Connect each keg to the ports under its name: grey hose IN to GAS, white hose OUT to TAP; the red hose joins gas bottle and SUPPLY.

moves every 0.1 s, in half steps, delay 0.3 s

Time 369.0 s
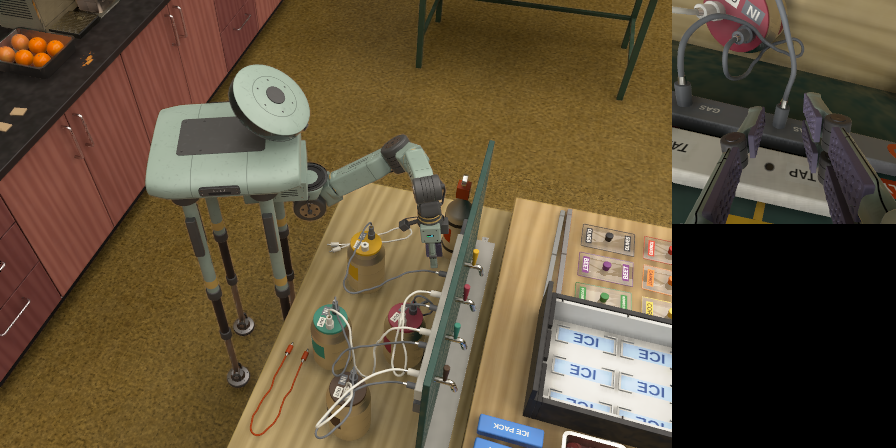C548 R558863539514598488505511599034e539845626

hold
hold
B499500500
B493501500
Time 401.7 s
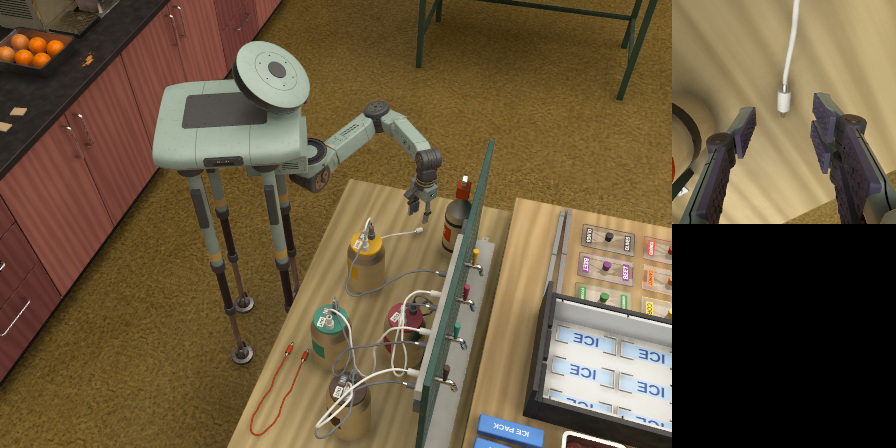C548 R560934642493600495441500581050e528891726

hold
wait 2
R497500501
hold
hold
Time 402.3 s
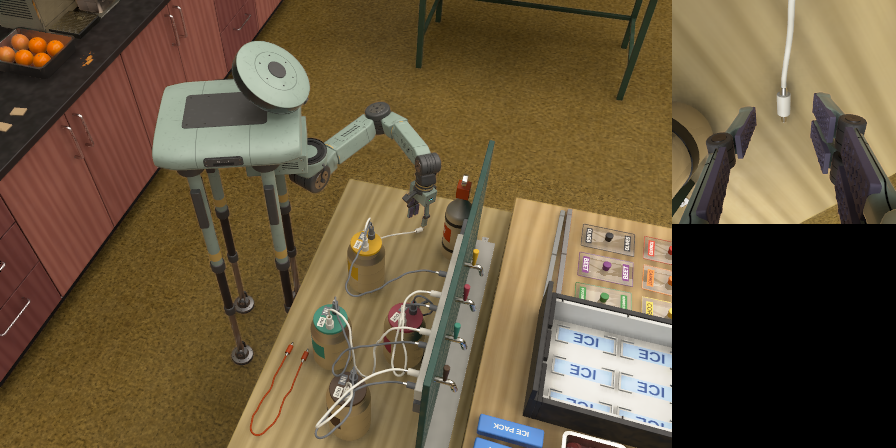C548 R560936642493600495443500582050e528892726

hold
R495518496501500498477
R492538493501498496500
R492552493
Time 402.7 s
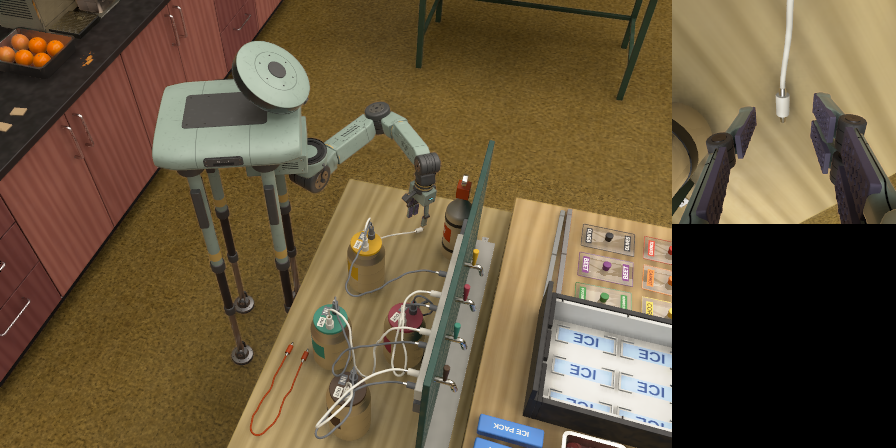C548 R560936642493600495443500582050e528892726

R493556495501500498500
R494544498
R496528499
R498516499
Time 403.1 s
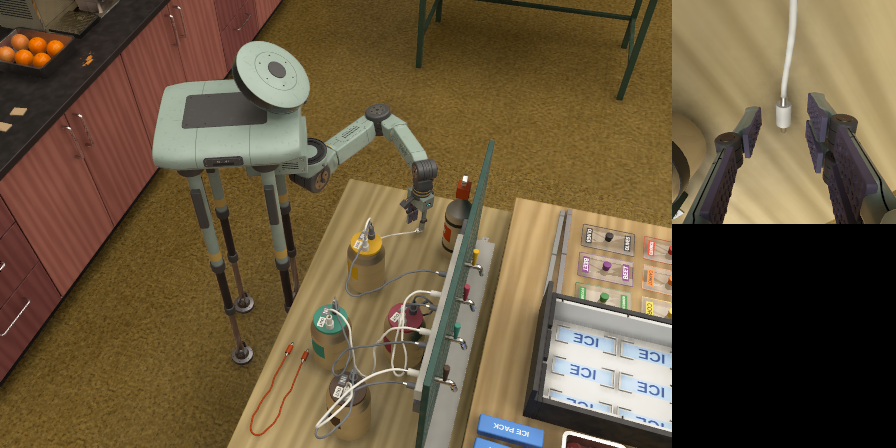C548 R558945641495600496442500582032e528896726

R500510500
hold
R500502500
R500500500500500500473
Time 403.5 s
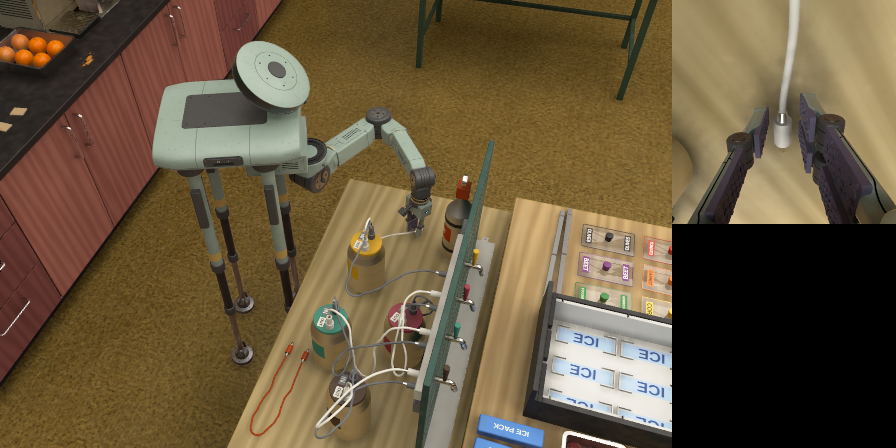C548 R557951641495600496442500582027e528898727

hold
hold
hold
hold
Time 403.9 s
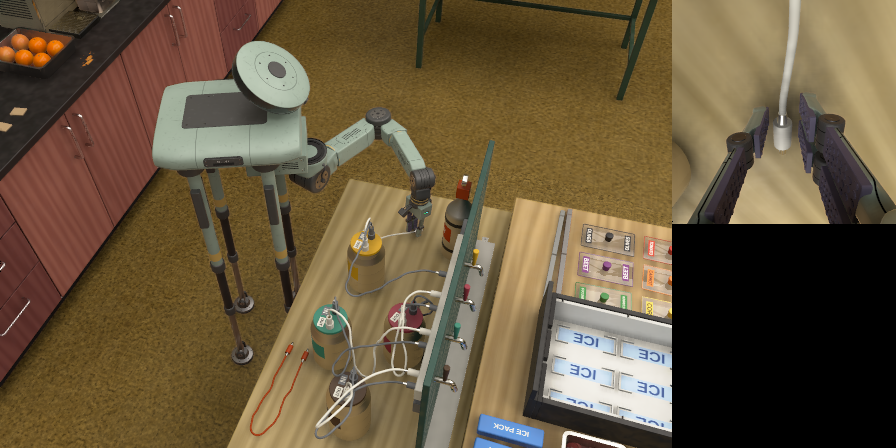C548 R558951641495600496442500582024e528898727

hold
hold
hold
R500488500
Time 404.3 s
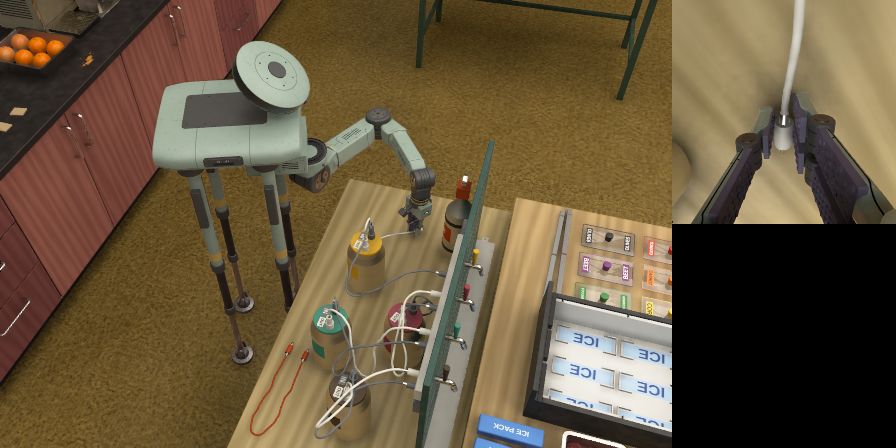C548 R558951641495600496442500582016e528898727

R500474500
R502452501
R504430501
R502410501501500496500
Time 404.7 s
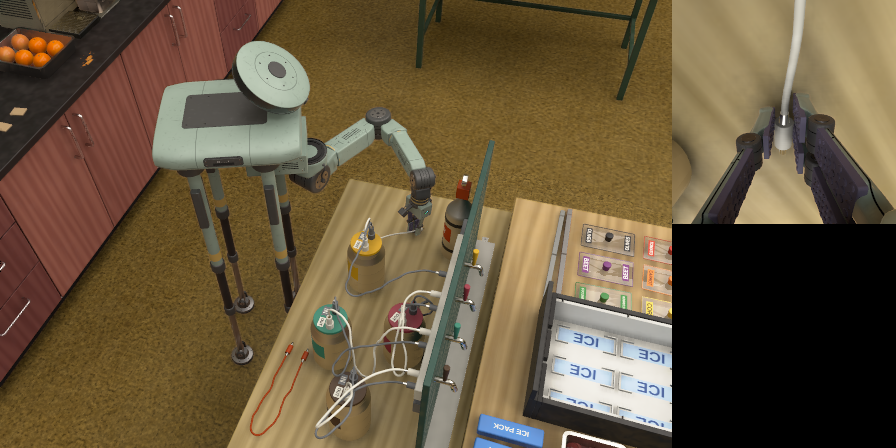C548 R558949641495600496442500582015e528897727

R498398499502500490500e493428497
R498390499501498487500e481408499
R498390499499498487500e477416498
R498390499499498487500
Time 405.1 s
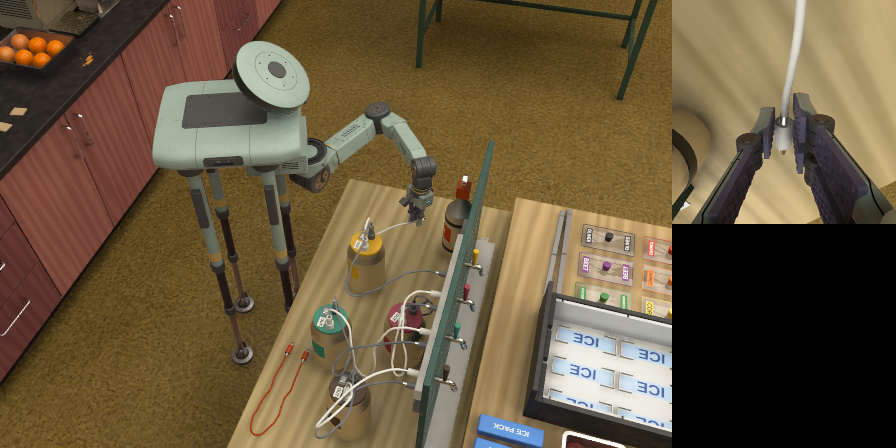C548 R558932641498600497442501582015e527885726

R498392499499498487500
R498392499497500486500
R501390498495504485500
R501390492494508487500
